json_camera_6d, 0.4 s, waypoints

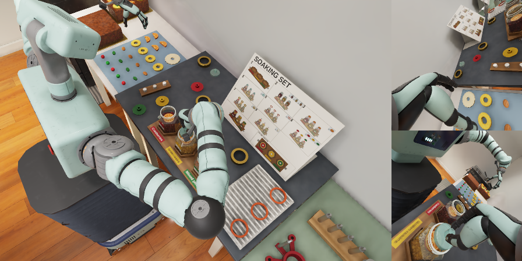R -36 -10 885, -2 54 84, -58 -69 43, 4, tips 13 27 104, 14 50 106, 5 37 53. L -275 -479 1119, -2 54 84, -100 -7 2, 75, tips 12 5 104, 18 -83 105, 3 -83 105. Base. Camera 1745, 2 -54 -84
{"right": {"position": [-0.036, -0.010, 0.885], "rotation": [-0.812, 0.483, -0.327, -0.583, -0.691, 0.426], "gripper": 0.004, "thumb": [0.013, 0.027, 0.104], "index": [0.014, 0.050, 0.106], "middle": [0.005, 0.037, 0.053]}, "left": {"position": [-0.275, -0.479, 1.119], "rotation": [-0.073, 0.838, -0.541, -0.997, -0.072, 0.023], "gripper": 0.075, "thumb": [0.012, 0.005, 0.104], "index": [0.018, -0.083, 0.105], "middle": [0.003, -0.083, 0.105]}, "base": [0.000, 0.000, 0.000]}

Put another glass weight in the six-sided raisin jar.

{"right": {"position": [-0.036, -0.010, 0.889], "rotation": [-0.812, 0.483, -0.328, -0.583, -0.691, 0.427], "gripper": 0.000, "thumb": [0.014, 0.037, 0.101], "index": [0.015, 0.038, 0.102], "middle": [0.005, 0.037, 0.053]}, "left": {"position": [-0.275, -0.479, 1.118], "rotation": [-0.073, 0.839, -0.540, -0.997, -0.072, 0.024], "gripper": 0.075, "thumb": [0.012, 0.005, 0.105], "index": [0.018, -0.083, 0.105], "middle": [0.003, -0.084, 0.105]}, "base": [0.000, 0.000, 0.000]}
